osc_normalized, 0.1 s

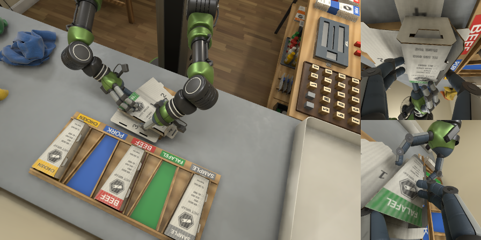R 518 267 81, 13 95 -29, 62 15 77, 36, tips 0 -54 146, 12 0 140, -12 0 141. L 497 328 61, -2 -56 -83, 100 -4 0, 73, tips 0 50 146, 12 -41 147, -12 -40 147. Base. Camera 722 564 676, -40 -21 -89, -59 80 7

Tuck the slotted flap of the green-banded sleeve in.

[0.001, -0.003, 0.007, 0.000, 0.000, 0.000, 0.30, 0.000, 0.000, 0.000, 0.000, 0.000, 0.000, 0.000, 0.000, 0.000, 0.003, 0.002, 0.001, 0.000, 0.000, 0.000, 0.32, 0.000, -0.021, -0.003, 0.000, 0.015, 0.000, 0.000, 0.015, 0.000, 0.000, 0.000, 0.000]
